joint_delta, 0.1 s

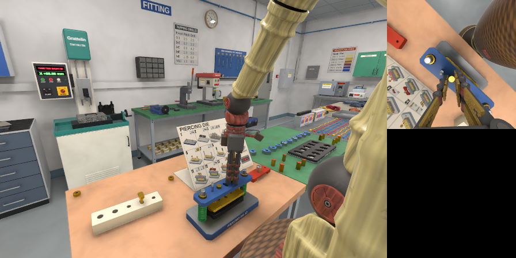R joints 11 -13 38 119 0 36 -65, 382 -68 135, 0 0 -100, -80 59 1, 16. Torso joints 238. Base. Camera -43 337 496, 83 -47 -29, -49 -87 1

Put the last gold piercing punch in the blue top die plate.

R505504500497510502487512
